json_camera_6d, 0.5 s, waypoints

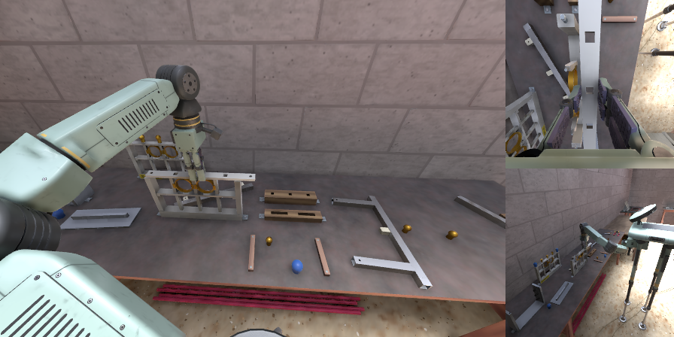R -165 9 518, 1 82 57, -6 57 -82, 27. Base. Head 4 35. Camera 559, 0 -82 -57
{"arm": {"position": [-0.165, 0.009, 0.518], "rotation": [0.998, 0.031, -0.054, -0.062, 0.571, -0.819], "gripper": 0.027}, "base": [0.000, 0.000, 0.000], "head": [0.072, 0.602]}

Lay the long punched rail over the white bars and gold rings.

{"arm": {"position": [-0.185, -0.003, 0.534], "rotation": [0.998, 0.032, -0.054, -0.063, 0.571, -0.818], "gripper": 0.000}, "base": [0.000, 0.000, 0.000], "head": [0.071, 0.603]}
